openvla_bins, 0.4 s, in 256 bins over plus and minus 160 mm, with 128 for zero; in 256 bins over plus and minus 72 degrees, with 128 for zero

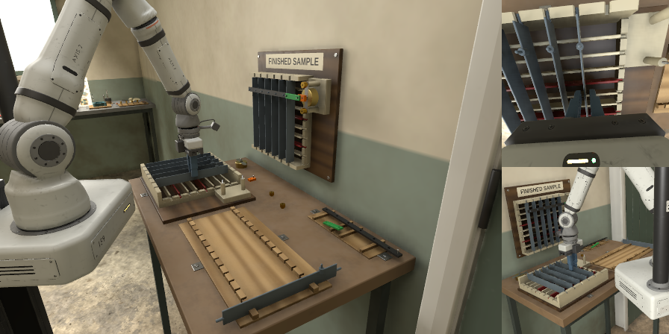R -190 16 1025, 3 94 34, 47 29 -84, 15. Base. Camera 423, -3 -94 -34

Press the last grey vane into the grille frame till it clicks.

146 111 82 128 128 128 35 128 128 128
